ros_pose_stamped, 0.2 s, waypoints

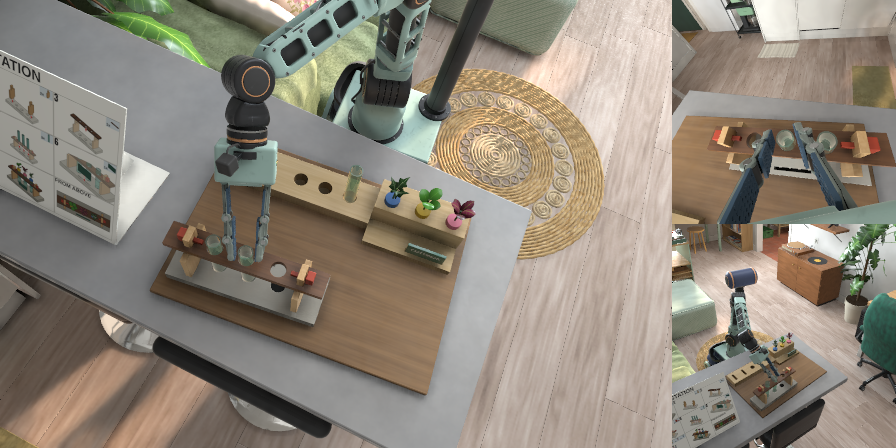R 589 -107 158, 63 23 -74, 33 -94 0, 33. Base. Camera 893 77 974, -45 -6 -89, -34 94 10
pose: {position: {x: 0.5886, y: -0.1071, z: 0.1580}, orientation: {x: -0.919, y: -0.157, z: -0.356, w: 0.063}}
gripper: {position: 0.0330}
base: {forward: 0.0000, left: 0.0000, turn_left: 0.000}

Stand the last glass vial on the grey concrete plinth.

pose: {position: {x: 0.5865, y: -0.1075, z: 0.1640}, orientation: {x: -0.919, y: -0.157, z: -0.356, w: 0.063}}
gripper: {position: 0.0408}
